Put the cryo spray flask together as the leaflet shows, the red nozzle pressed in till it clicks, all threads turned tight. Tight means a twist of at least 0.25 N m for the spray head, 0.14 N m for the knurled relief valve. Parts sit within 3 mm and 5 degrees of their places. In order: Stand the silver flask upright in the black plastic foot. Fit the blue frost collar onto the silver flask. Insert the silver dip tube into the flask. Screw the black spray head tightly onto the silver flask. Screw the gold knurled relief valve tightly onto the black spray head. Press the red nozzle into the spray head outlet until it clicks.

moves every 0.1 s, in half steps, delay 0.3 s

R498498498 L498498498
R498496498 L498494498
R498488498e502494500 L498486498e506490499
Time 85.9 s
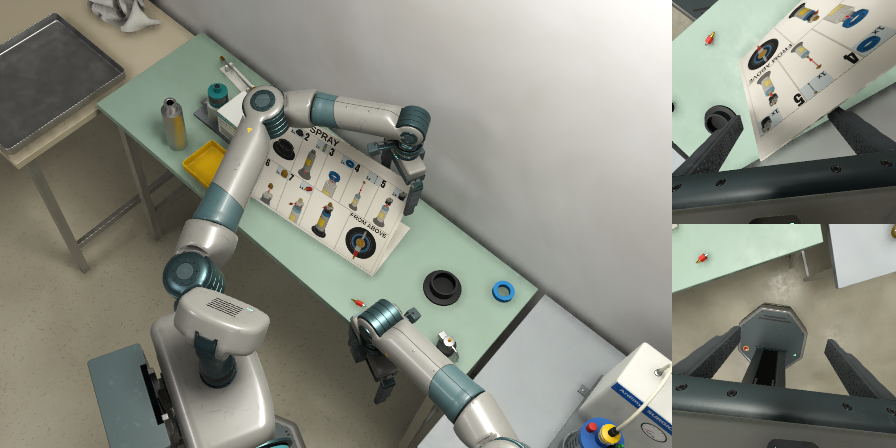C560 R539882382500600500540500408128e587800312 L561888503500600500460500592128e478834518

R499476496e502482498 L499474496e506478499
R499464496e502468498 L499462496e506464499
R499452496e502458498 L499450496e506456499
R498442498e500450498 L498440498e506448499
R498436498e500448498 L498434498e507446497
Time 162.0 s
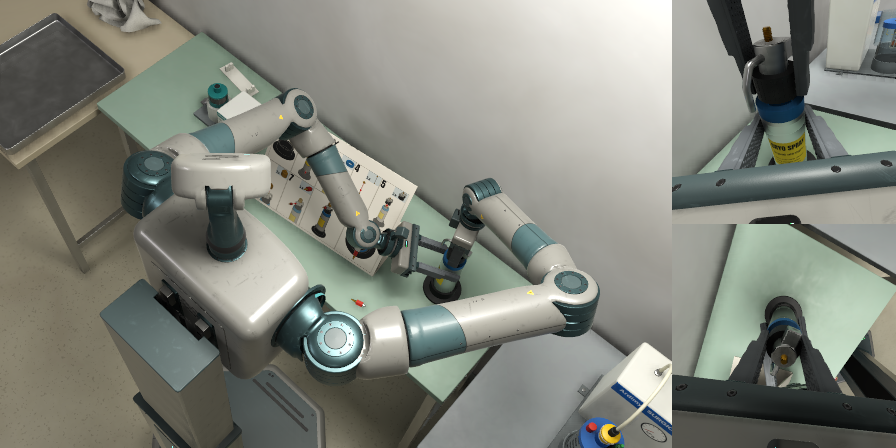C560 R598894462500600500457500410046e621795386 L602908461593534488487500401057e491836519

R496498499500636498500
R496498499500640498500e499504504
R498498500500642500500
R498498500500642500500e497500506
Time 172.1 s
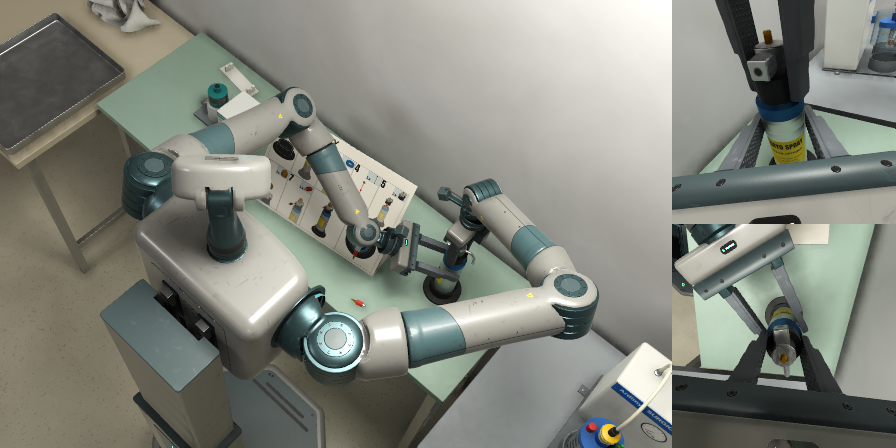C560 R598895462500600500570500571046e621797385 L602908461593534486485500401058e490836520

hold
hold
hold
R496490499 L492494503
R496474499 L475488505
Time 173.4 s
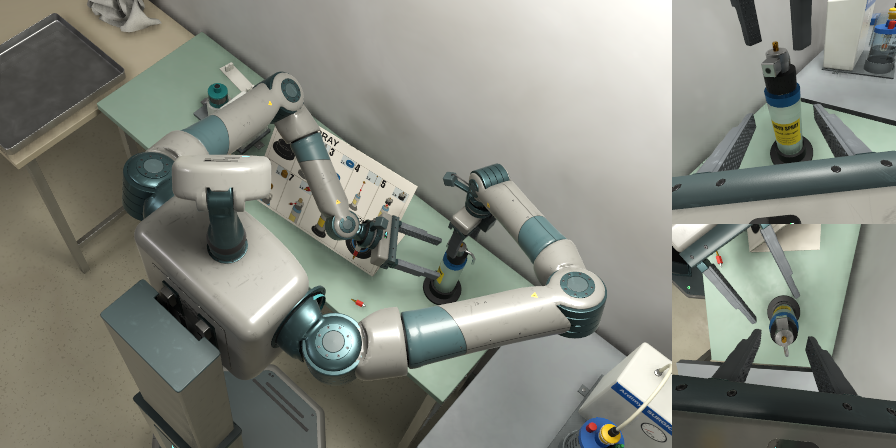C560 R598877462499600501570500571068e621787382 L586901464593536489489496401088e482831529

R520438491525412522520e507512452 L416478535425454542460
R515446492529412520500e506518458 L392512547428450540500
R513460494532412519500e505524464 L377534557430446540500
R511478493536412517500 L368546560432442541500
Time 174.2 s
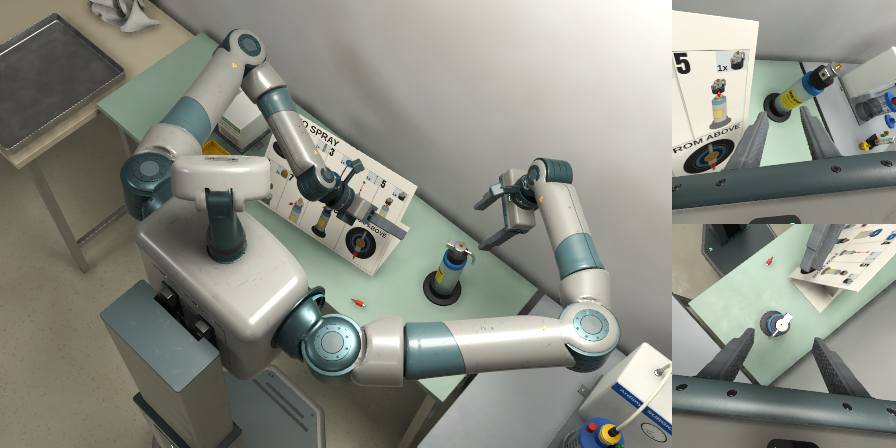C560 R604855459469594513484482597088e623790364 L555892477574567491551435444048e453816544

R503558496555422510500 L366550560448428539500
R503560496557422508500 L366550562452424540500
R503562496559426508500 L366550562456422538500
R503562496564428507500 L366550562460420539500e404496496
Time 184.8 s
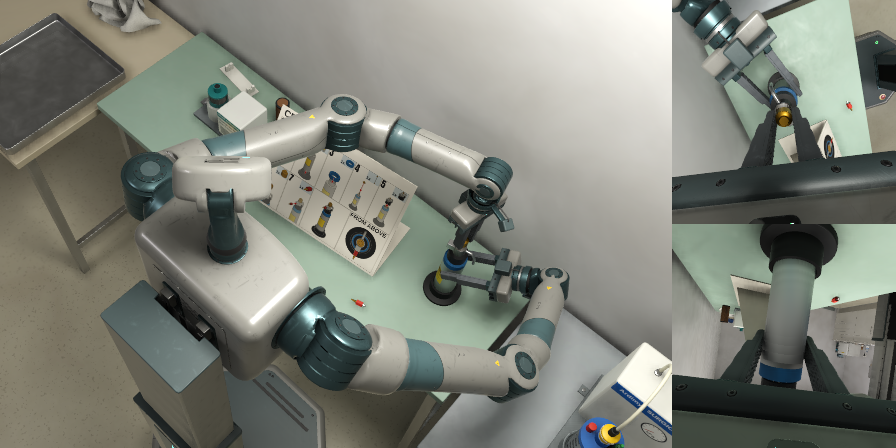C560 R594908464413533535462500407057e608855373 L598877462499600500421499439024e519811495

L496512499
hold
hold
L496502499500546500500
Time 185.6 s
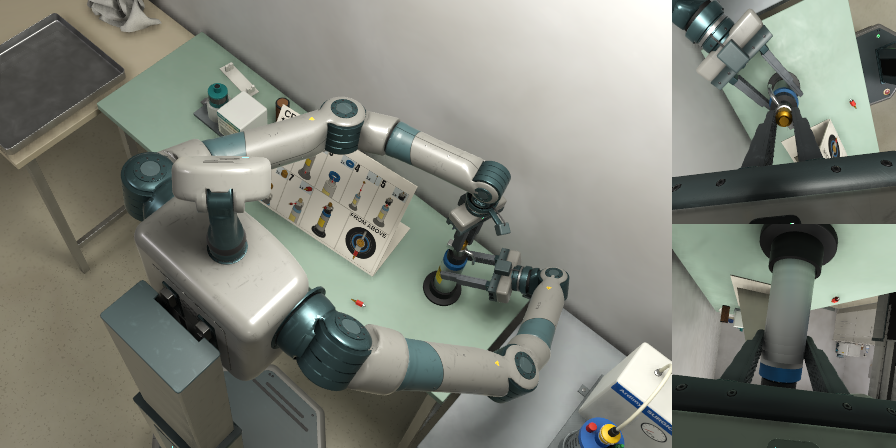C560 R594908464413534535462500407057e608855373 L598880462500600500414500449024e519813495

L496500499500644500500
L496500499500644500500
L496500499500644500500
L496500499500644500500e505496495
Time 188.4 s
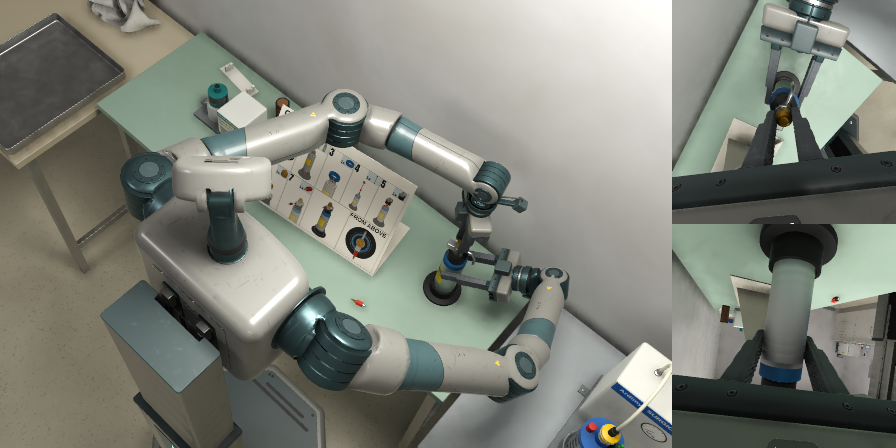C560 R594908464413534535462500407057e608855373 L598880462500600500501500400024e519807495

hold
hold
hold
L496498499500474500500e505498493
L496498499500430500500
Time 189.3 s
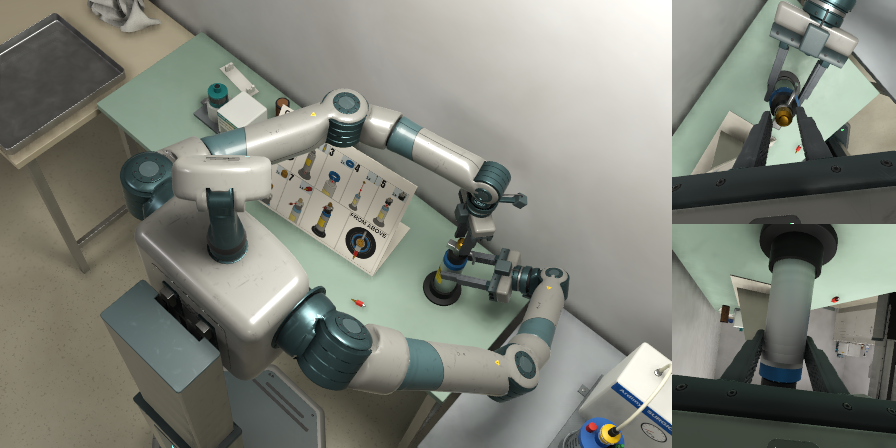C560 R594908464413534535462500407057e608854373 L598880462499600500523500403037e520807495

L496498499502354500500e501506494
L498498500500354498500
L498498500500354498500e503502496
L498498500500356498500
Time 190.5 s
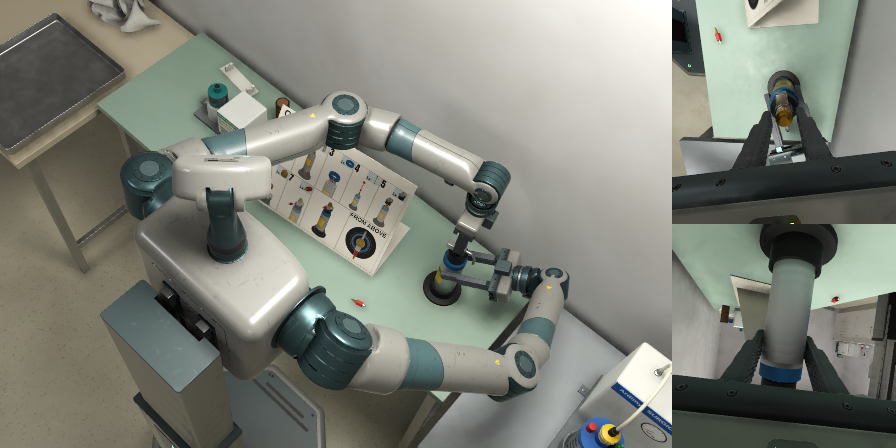C560 R594908464413534535462500407057e608854373 L598880462500600500541500591037e519809495

L496498499500354500500e503506494
L498498500500356500500
L498498500500356500500
L496498499500354500500e503506494
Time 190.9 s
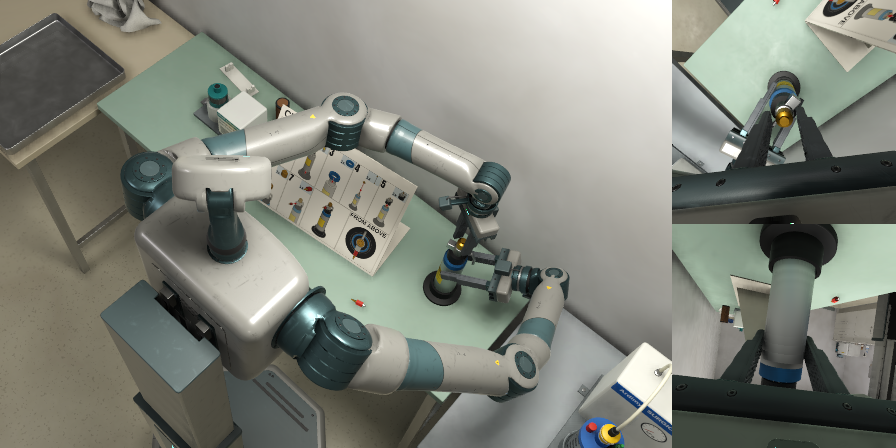C560 R594908464413534535462500407057e608854373 L598880462500600500459500591037e519810495

L496498499500380500500
L496498499502424500500
hold
hold
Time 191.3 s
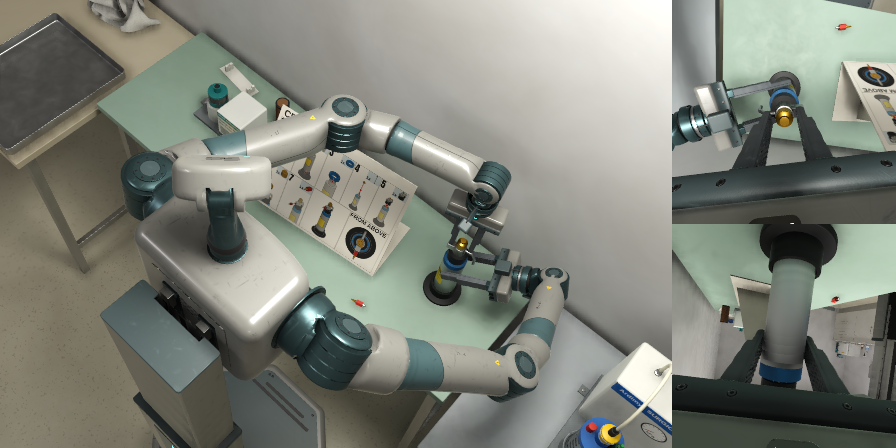C560 R594908464413534535462500407057e608854373 L598880462499600500405499531037e519811495

hold
hold
L496498499500500498473
hold
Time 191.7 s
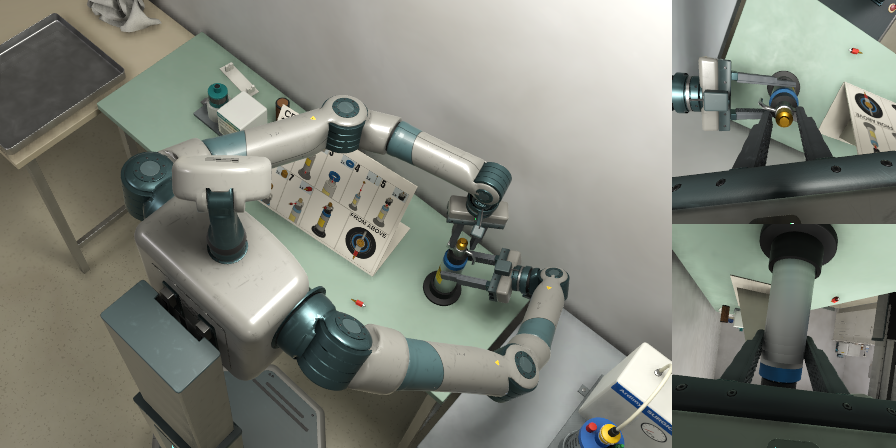C560 R594908464413534535462500407057e608854373 L598880462499600501400499509037e520811494

hold
hold
L498498500500508500500
L498498500498546500500
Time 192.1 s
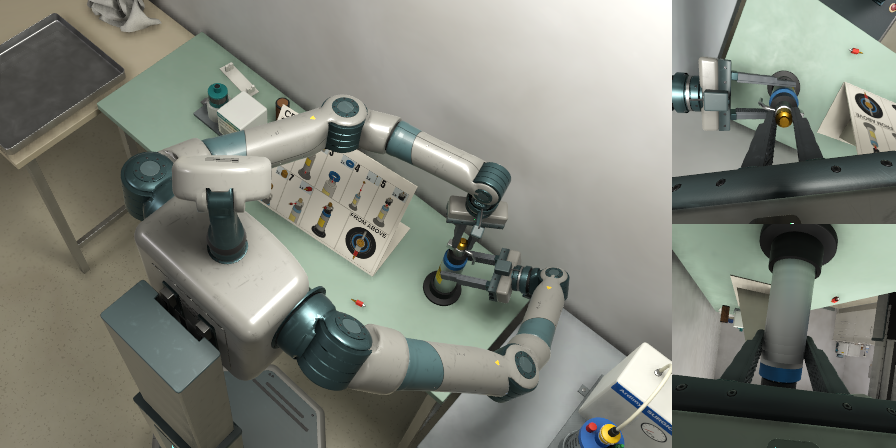C560 R594908464413534535462500407057e608854373 L598880462499600501400499509024e519811494

L496498499498592500500
L496498499498624500500e502492498
R498498500500500498500 L496498499498638500500
L498498500500644500500
L498498500500646500500
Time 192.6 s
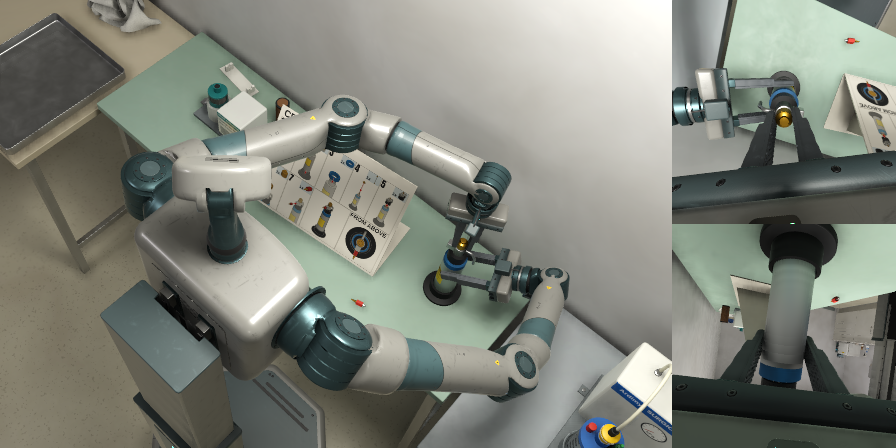C560 R594908464413534535462500407057e608854373 L598880462499600500408499539024e519811495

L498498500500646500500e503496494
L496498499498644500500
L496498499498644500500
L496498499498646500500e503496496
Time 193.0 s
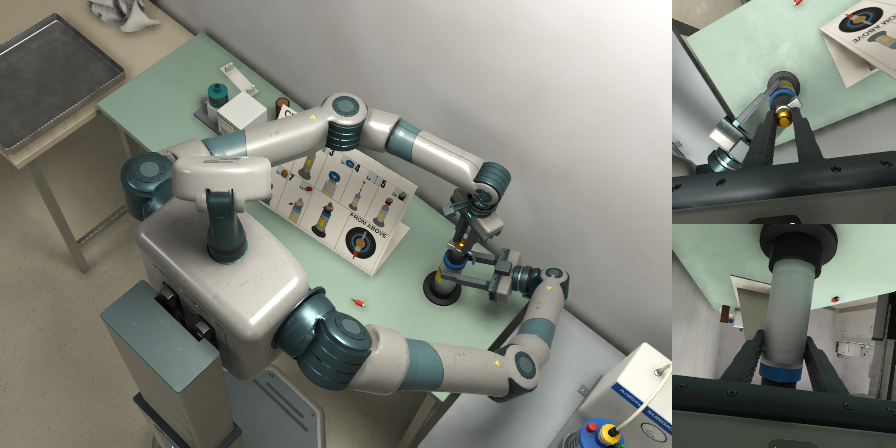C560 R594908464413534535462500407057e608855373 L598880462499600500456499590024e520810495

L496498497498646500500
L496498497500646500500
L496498497500646500500
L496498497500646502500e503498492
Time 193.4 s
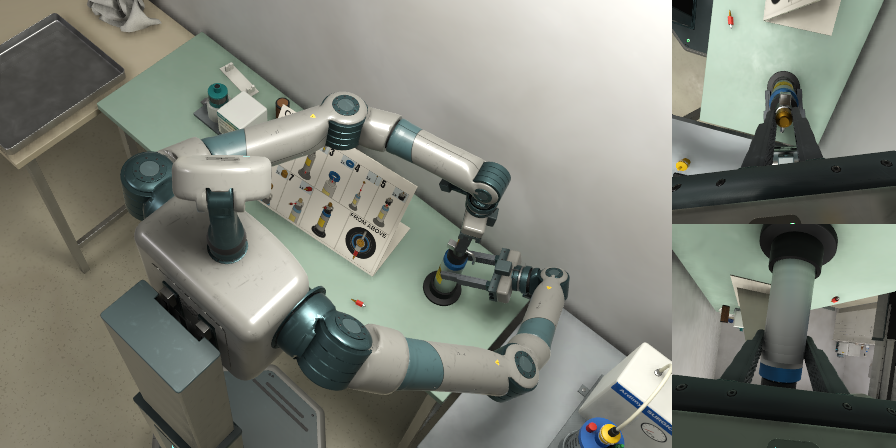C560 R594908464413533535462500407057e608854373 L598880462500600500537500593024e519809495

L496498499498644502500
L496498499498644502500e505496493
L496498499500646502500
L496498499500646502500
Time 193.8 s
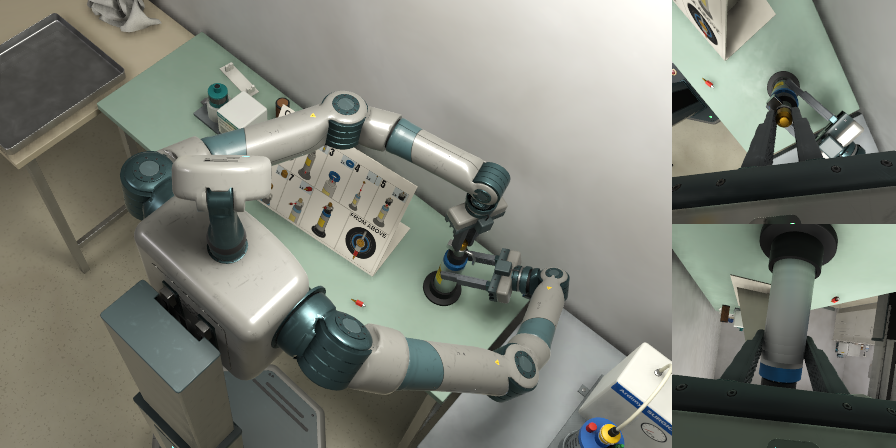C560 R594908464413533535462500407057e608854373 L598880462500600501594500534024e519809495

L496498499500646500500e505498493
L496498499500646500500
L496498499500646500500
L496498499500638500500e507494493
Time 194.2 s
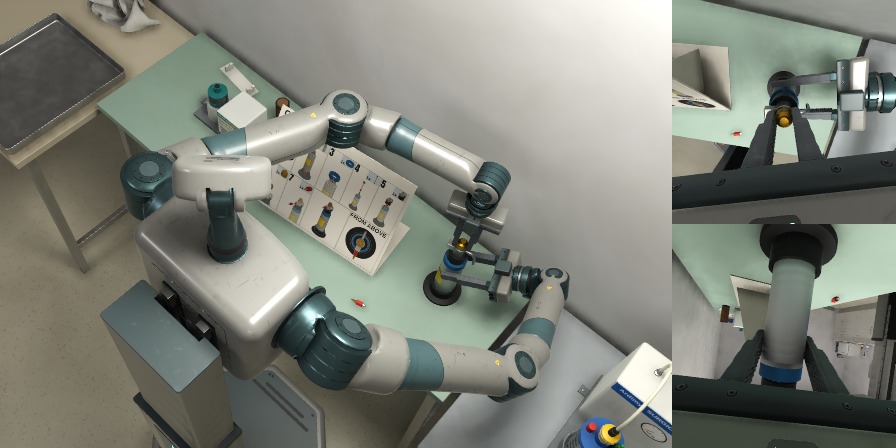C560 R594908464413533535462500407057e608854373 L598880462500600500588500453024e520808495

Re503498507 L496498499500598500500
L496498499500554500500
hold
hold
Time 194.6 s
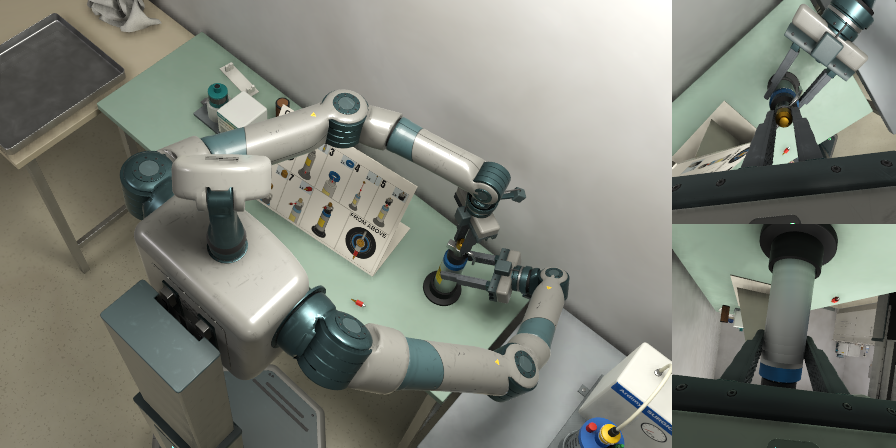C560 R594908464413534535462500407057e608854373 L598880462500600500525500403024e520807495

hold
hold
L496498499500500500513
hold
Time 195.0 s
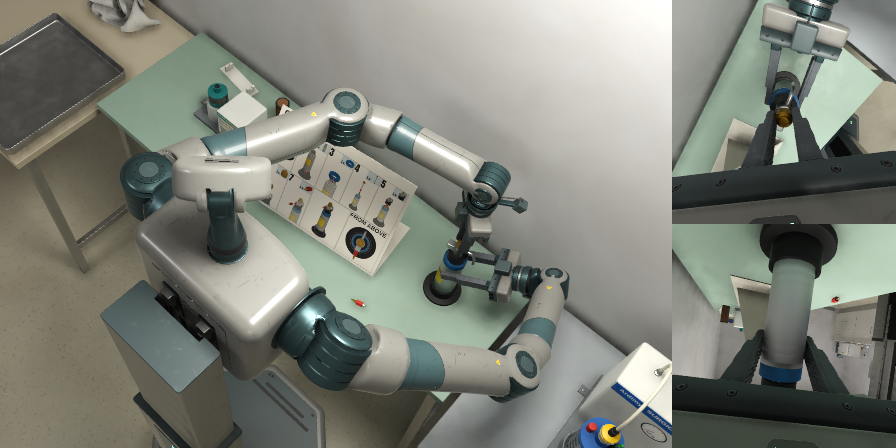C560 R594908464413534536462500407057e609854373 L598880462500600500501500400024e520806495

hold
hold
L496498499500474500500
L496498499500430500500
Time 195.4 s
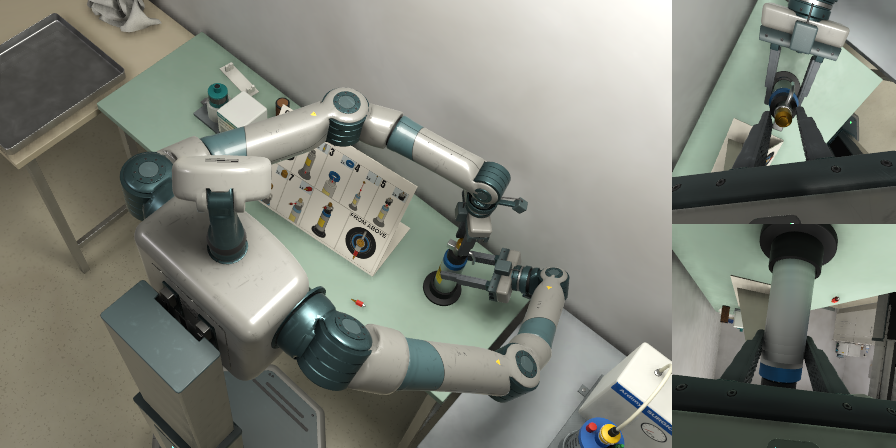C560 R594908464413534535462500407057e609854373 L598880462500600500501500400037e520806495

L496498499502390500500
L496498499502366500500
L498498500500358500500
L498498500500356500500e503502494
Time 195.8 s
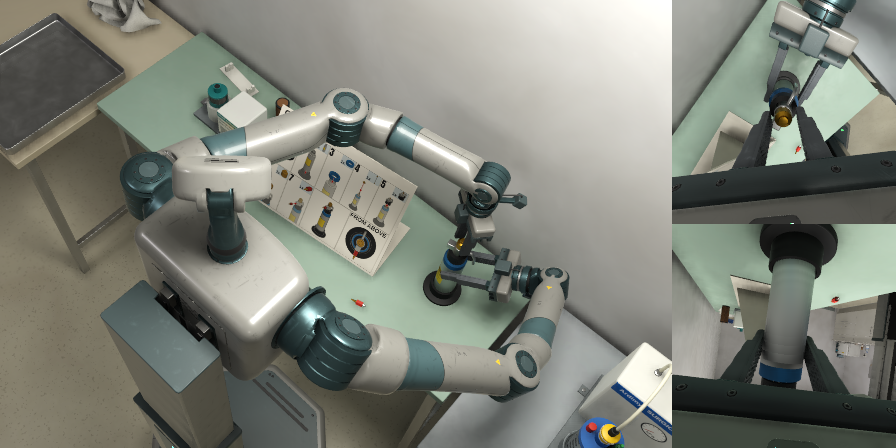C560 R594908464413534535462500407057e608854373 L598880462499600500532500405037e520807495

L496498501500356500500
L496496501502356500500
L496496499502354500500
L496498499502354500500
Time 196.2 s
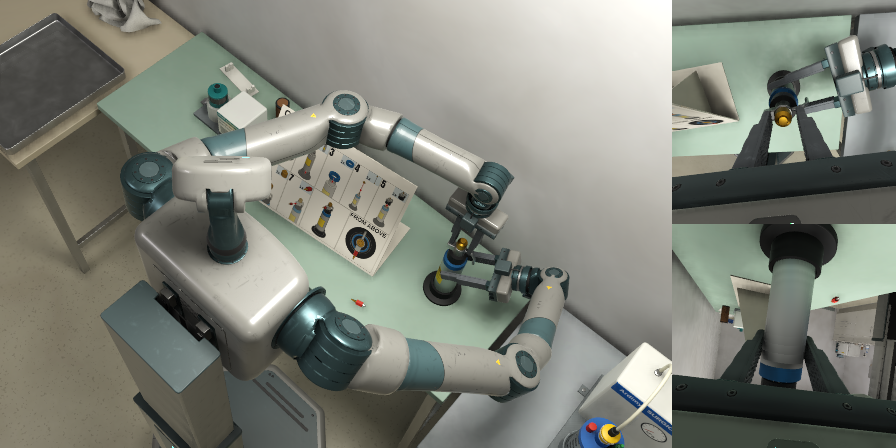C560 R594908464413534535462500407057e609854373 L598880462499600500586500450037e520808495

L496498499502354498500e503504494
L498498500500356498500
L498498500500356498500
L496498499500354500500e501508494
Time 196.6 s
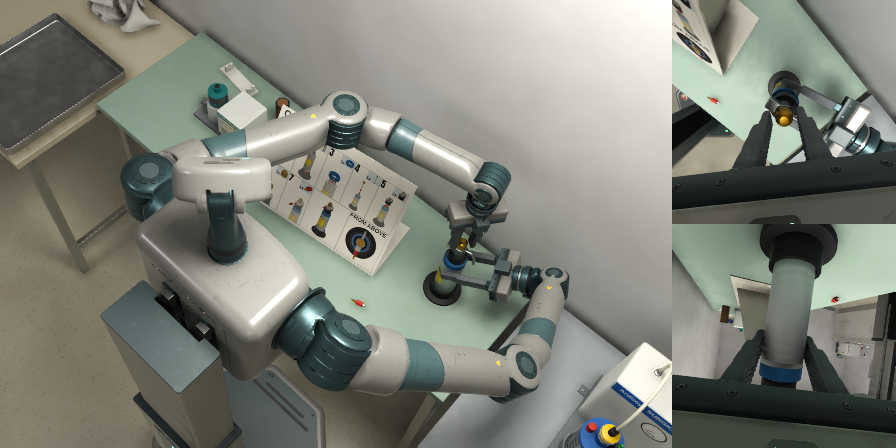C560 R594908464413534535462500407057e609854373 L598880462499600500595501531037e520808495

L496498499500354500500
L496498499500354500500e505502493
L496500499500354500500
L496498499500356500500
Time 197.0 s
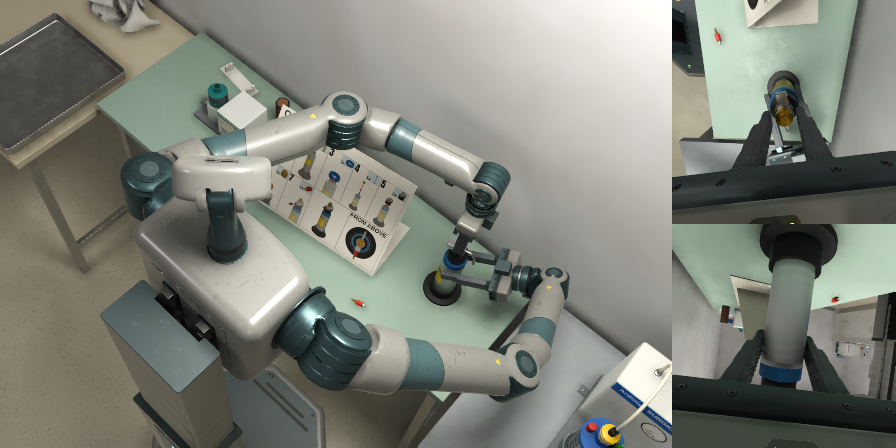C560 R594908464413534535462500407057e608854373 L598880462500600500531500595037e519809495

L496498499500356500500
L496498499500356500500e503506494
L496498499500354500500
L498496500502354498500
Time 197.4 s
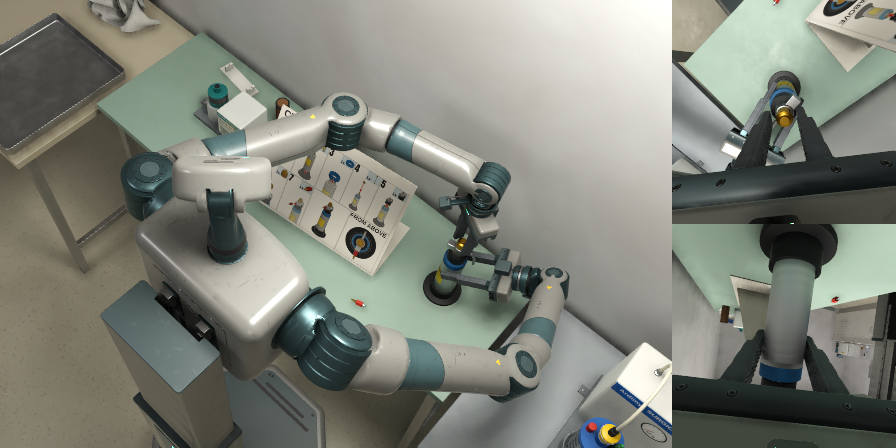C560 R594908464413534535462500407057e609854373 L598880462500600500460500591037e519810495

L498496500502380500500
L496498499500424500500
hold
hold
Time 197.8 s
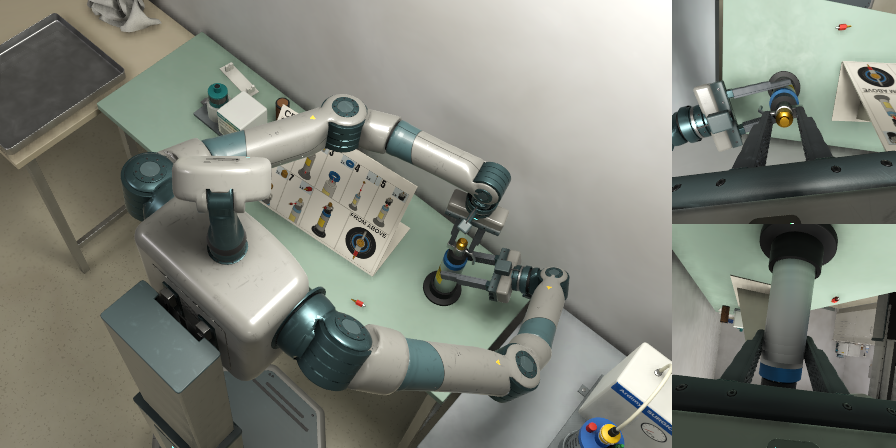C560 R594908464413534535462500407057e609854373 L598880462499600501403499524037e520811494

hold
hold
L498498500500500498473
hold
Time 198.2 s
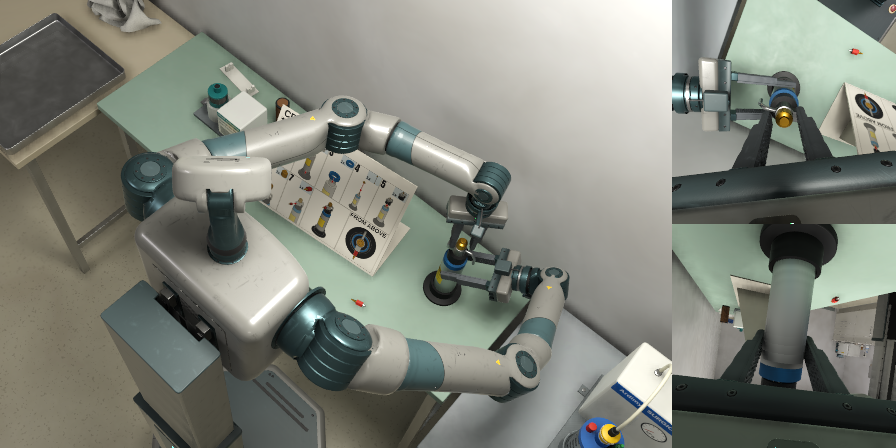C560 R594908464413534535462500407057e609854373 L598880462499600500400499508037e519812494

hold
L496498499500500500500
L496498499500508500500
L496498499500546500500e505490495
L496498499500592500500
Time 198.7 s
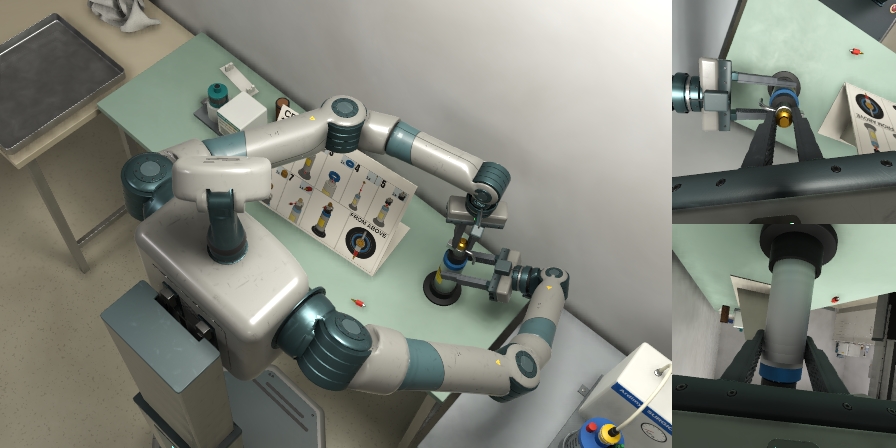C560 R594908464413534535462500407057e609854373 L598880462500600500400500508024e519812495

L496498499500624500500
L498498500500638500500
L498498500500644500500e505494493
L498498500500646500500
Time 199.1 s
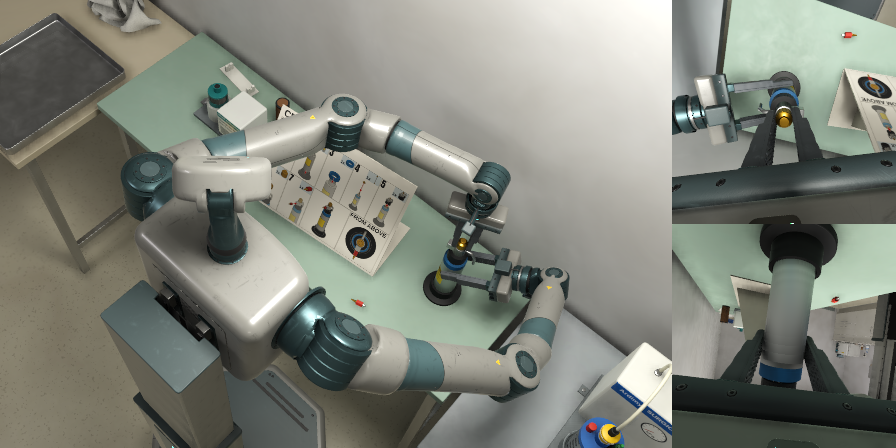C560 R594908464413534535462500407057e609854373 L598880462500600500408500539024e519811495

L498498500500646500500
L496498499500646500500
L496498499500646500500e503492496
L496498499498646500500
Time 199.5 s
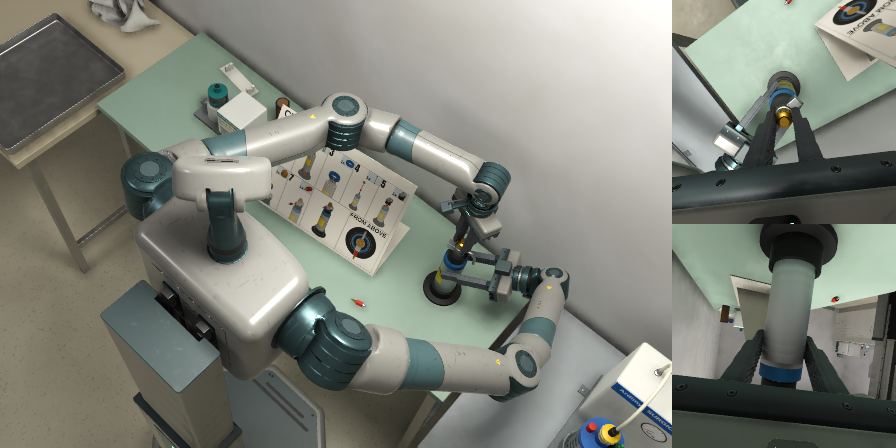C560 R594908464413533535462500407057e608854373 L598880462499600500466500594024e520810495

L496498499498644500500
L496498499500644500500
L496498497500646500500e505496493
L496498497500646500500
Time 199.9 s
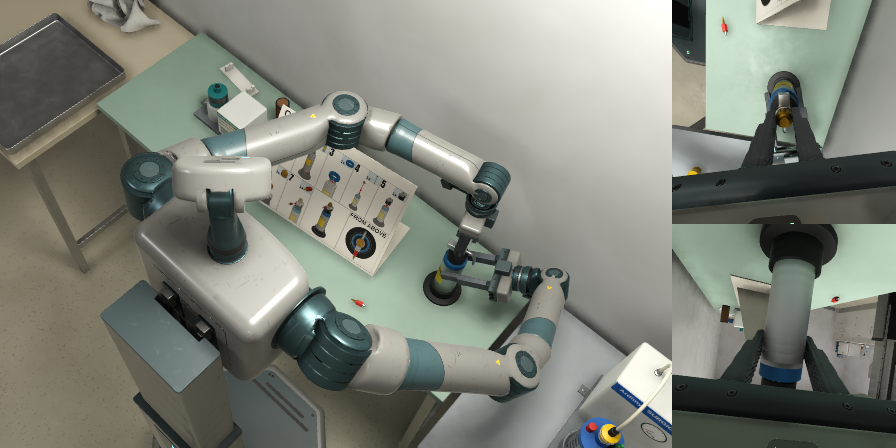C560 R594908464413534535462500407057e609854373 L598880462500600500556500583024e519809495

L496498497500646502500
L496498499500646502500
L496498499498646502500e505496493
L496498499498644502500
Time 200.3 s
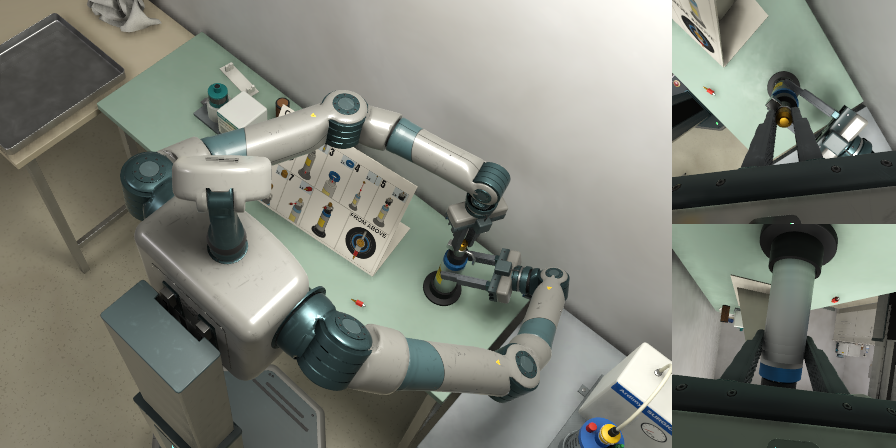C560 R594908464413534536462500407057e608854373 L598880462500600501597500524024e519808495

L496498499500644502500
L496498497500646500500
L494498497500646500500e503500494
L494498499500638500500
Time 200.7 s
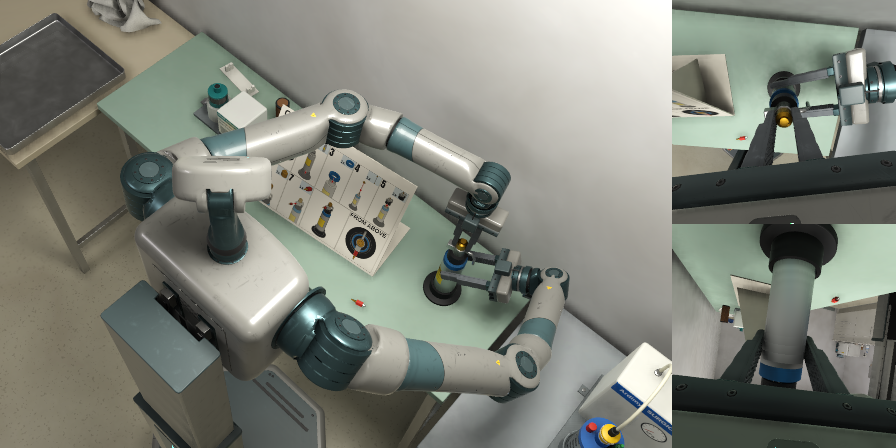C560 R594908464413534535462500407057e609854373 L598880462500600500583500444024e520807495

L494498499500598500500
L496498499500554500500
L496498499
hold
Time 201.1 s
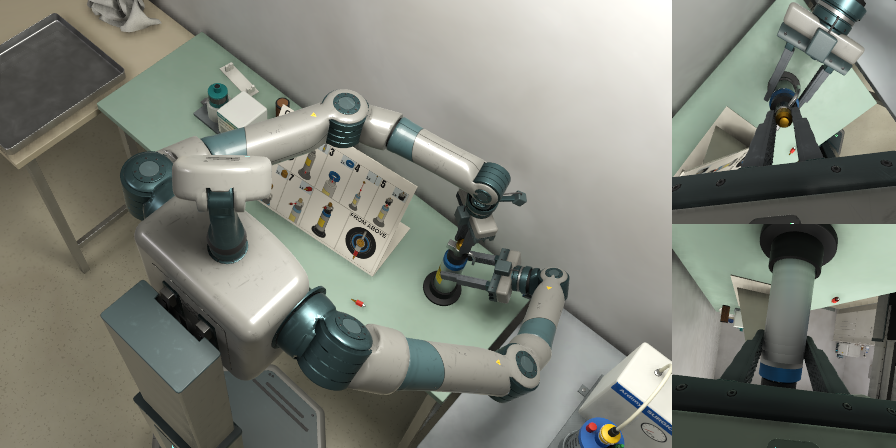C560 R594908464413534536462500407057e608854373 L598880462500600500516500401024e520807495

hold
hold
L496498499500500500513
hold
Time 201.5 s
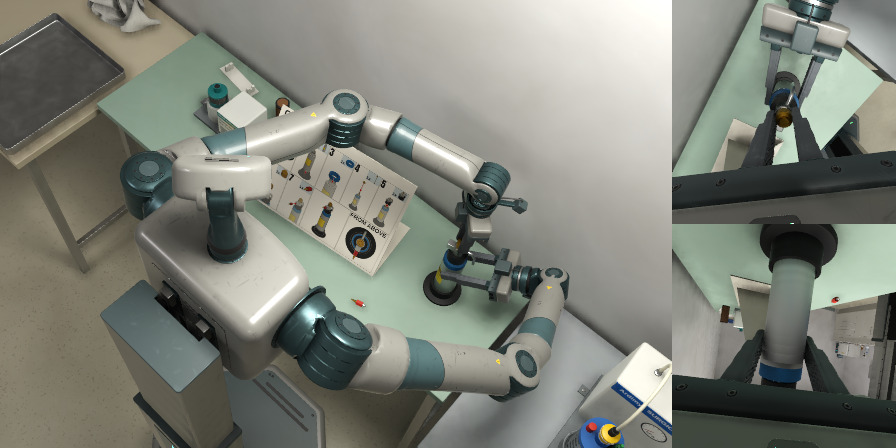C560 R594908464413534535462500407057e608853373 L598880462500600500501500400024e520807495

hold
hold
L496498501500474500500
L496498501500430500500e507496493
L496498499500390500500
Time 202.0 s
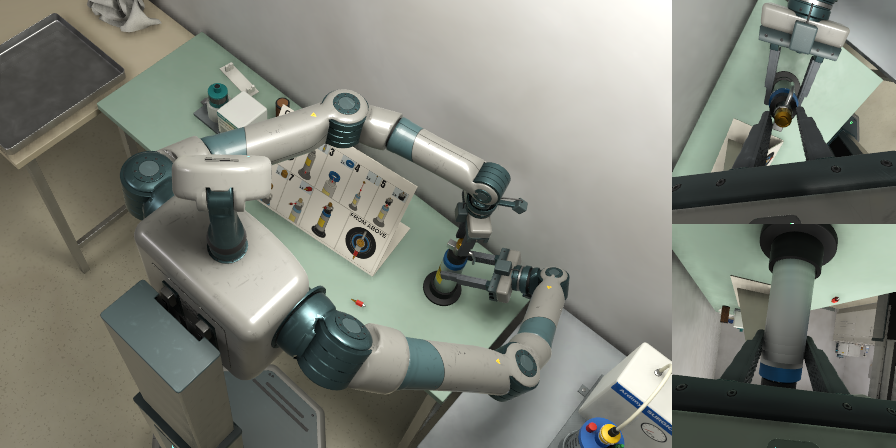C560 R594908464413534535462500407057e608853373 L598880462500600500501500400037e520807495

L496496499500368500500
L496496499500358500500
L496498499500356500500
L496498501502354500500e503506492
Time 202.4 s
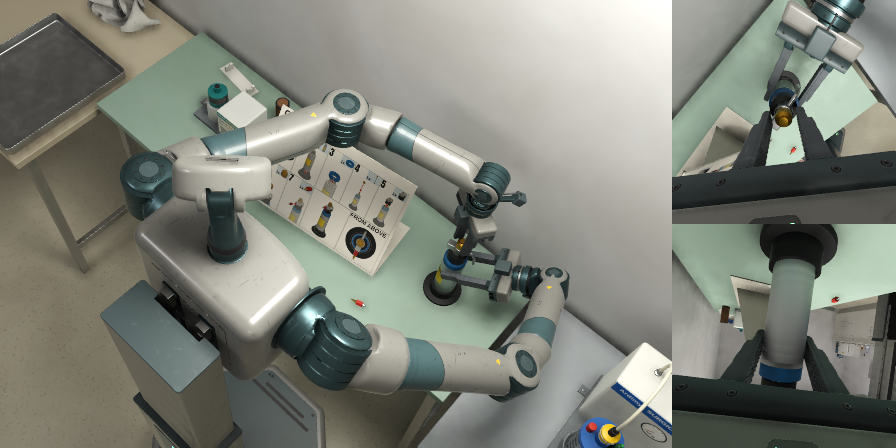C560 R594908464413534535462500407057e609854373 L598881462499600500532500405037e520807495

L496498499502354500500
L498498500502354500500e503498492
L496500499500356500500
L498498500500356498500
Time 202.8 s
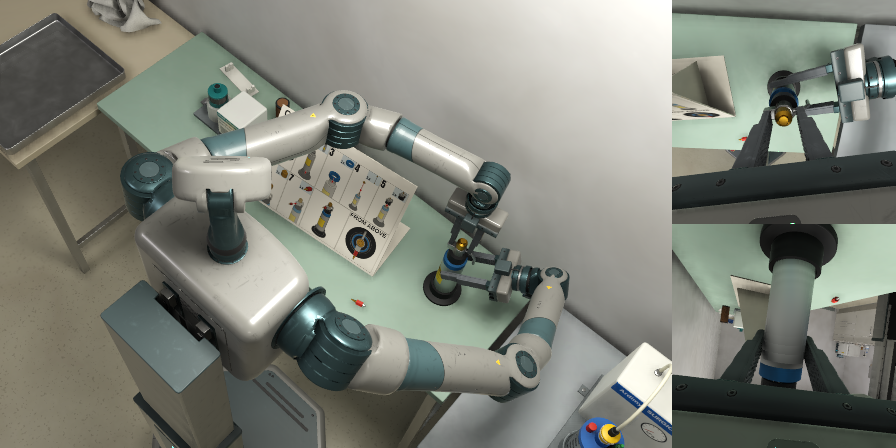C560 R594908464413534535462500407057e609854373 L598880462499600500591500459037e519808495

L496496499500356500500
L496498499500354500500e503504494
L496498499500354500500
L498498500502354500500
